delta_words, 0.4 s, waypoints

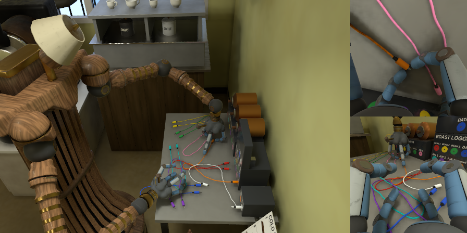R -39 1232 994, 68 5 73, 49 71 -51, 76, tips 0 -48 179, 48 0 179, 0 47 179, -47 0 179. L 192 1325 1338, -1 100 -1, -88 0 48, 20, tips 0 20 163, 146 0 157, 0 -20 163, -146 -1 157. Base. Camera 1328, -3 64 77, 100 5 0

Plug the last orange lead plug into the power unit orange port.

R right 0 open 1i500500500m500501500r500500500 L left 1 up 1 near 1 close 17t500492500i501500499m500509500r500499499 B500500500
